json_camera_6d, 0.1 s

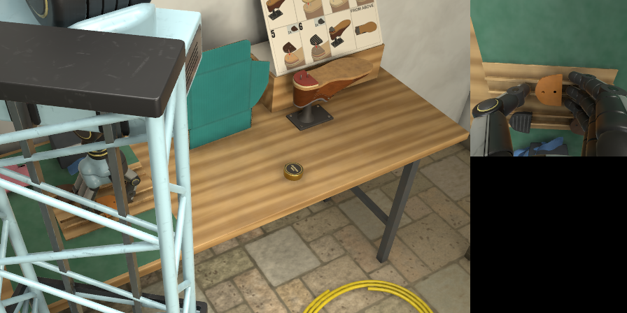R -323 118 1443, -1 73 68, -87 32 -37, 70, tips 0 -48 176, 30 45 179, 0 45 179, -30 45 178. Base. Camera 1095, 2 -74 -67
{"arm": {"position": [-0.323, 0.118, 1.443], "rotation": [0.489, 0.597, -0.636, -0.872, 0.324, -0.367], "gripper": 0.070, "thumb": [0.000, -0.048, 0.176], "index": [0.030, 0.045, 0.179], "middle": [0.000, 0.045, 0.179], "ring": [-0.030, 0.045, 0.178]}, "base": [0.000, 0.000, 0.000]}

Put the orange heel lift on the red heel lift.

{"arm": {"position": [-0.323, 0.119, 1.444], "rotation": [0.489, 0.598, -0.635, -0.872, 0.324, -0.366], "gripper": 0.049, "thumb": [0.000, -0.036, 0.176], "index": [0.030, 0.033, 0.179], "middle": [0.000, 0.033, 0.179], "ring": [-0.030, 0.033, 0.178]}, "base": [0.000, 0.000, 0.000]}
